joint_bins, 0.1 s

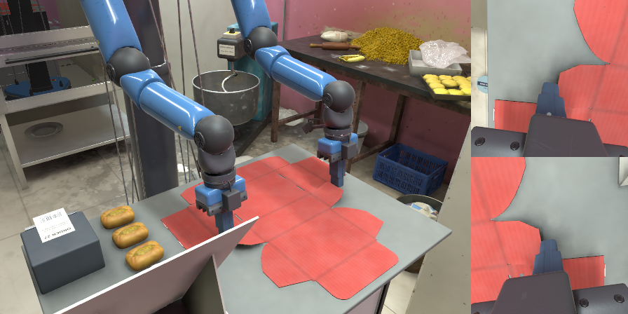R joints -6 25 61 -1 -78 4, 618 -164 61, 16 -1 -99, 3 -100 1, 0. L joints -4 26 61 -1 -78 2, 618 186 60, 15 0 -99, -3 -100 -1, 0. Torso joints 845. Base. Camera 1125 -506 604, -70 51 -50, 59 81 0

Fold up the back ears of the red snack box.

125 125 136 124 128 139 0 126 125 136 126 128 138 0 128 128 128 128
